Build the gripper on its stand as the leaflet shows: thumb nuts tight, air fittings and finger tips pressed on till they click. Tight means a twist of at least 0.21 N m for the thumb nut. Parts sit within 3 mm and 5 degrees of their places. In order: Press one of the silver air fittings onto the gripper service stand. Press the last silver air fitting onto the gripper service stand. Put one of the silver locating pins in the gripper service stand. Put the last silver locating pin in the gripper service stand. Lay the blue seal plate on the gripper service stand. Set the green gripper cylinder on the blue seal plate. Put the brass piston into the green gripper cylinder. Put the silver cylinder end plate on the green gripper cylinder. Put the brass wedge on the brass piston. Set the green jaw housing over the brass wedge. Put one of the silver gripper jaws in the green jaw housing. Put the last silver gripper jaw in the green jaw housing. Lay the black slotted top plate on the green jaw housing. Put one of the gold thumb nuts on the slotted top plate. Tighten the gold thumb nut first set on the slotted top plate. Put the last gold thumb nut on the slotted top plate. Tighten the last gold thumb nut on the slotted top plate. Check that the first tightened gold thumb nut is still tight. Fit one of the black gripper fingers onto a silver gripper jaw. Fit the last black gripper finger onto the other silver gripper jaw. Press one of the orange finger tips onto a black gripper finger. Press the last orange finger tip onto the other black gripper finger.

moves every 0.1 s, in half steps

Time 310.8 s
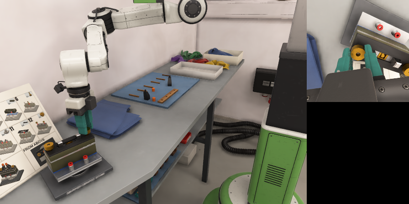C525 R444604415500600500465500406027e449525499

R500498500500604500500e501512502
R499498502500604500500
R499498502500604500500
R499498502500604500500e503518505
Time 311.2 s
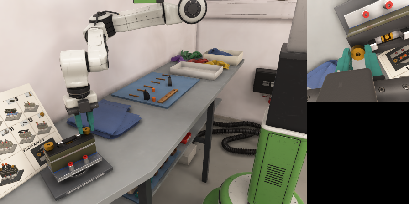C525 R444604415500600499410500457027e449529500

R500498500502604501500
R500498500502604499500e504518501
R500498500500604500500
R499498502500604500500e503516503
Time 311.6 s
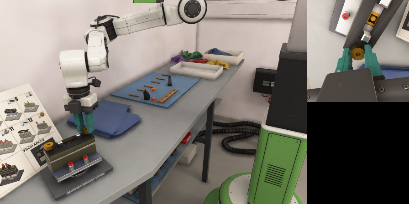C525 R444604415500600500405500531027e450533500

R499498502500604500500
R499498502500602500500
R500498500500602500500e505522504
R500498500500604500500
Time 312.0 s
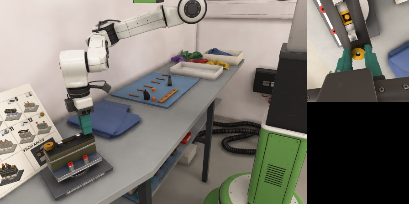C525 R444604415500600500453500588026e451538500

R500498500500604500500e506522502
R499498502500604500500
R499498502500604500500e508524500
R499498502500604500500
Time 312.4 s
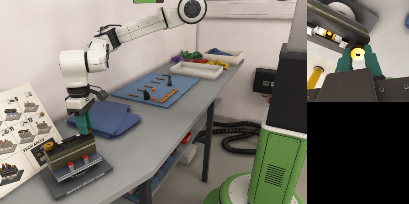C525 R444604415500600500527500596026e453543501

R500498500500604500500e509526498
R500498500500604500500
R500498500500598500500e509526496
R500498500500562500500
